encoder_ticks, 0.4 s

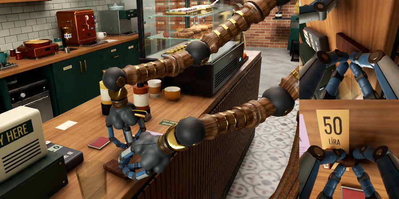R joints 2 55 -42 46 30 -103 26, 810 -101 31, -14 -14 -98, 99 0 -14, 27, tips 0 -23 179, 25 0 179, -1 24 179, -23 0 179. L joints -44 34 66 84 18 -77 -26, 852 69 44, 57 -55 -61, -80 -19 -57, 9, tips 0 14 179, 15 0 179, 0 -15 179, -15 0 178. Torso joints 504. Camera 969 877 579, -23 -91 -35, -96 26 -5
2073,2676,1565,2570,2389,877,2344,27,0,-23,179,25,0,179,-1,24,179,-23,0,179,1550,2435,2801,2999,2247,1173,1753,9,0,14,179,15,0,179,0,-15,179,-15,0,178,504

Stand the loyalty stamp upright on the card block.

2163,2607,1581,2770,2432,886,2321,13,0,-13,174,11,0,172,0,9,172,-11,-1,173,1551,2435,2801,2994,2246,1175,1752,13,0,19,180,14,0,179,0,-14,179,-22,4,182,504
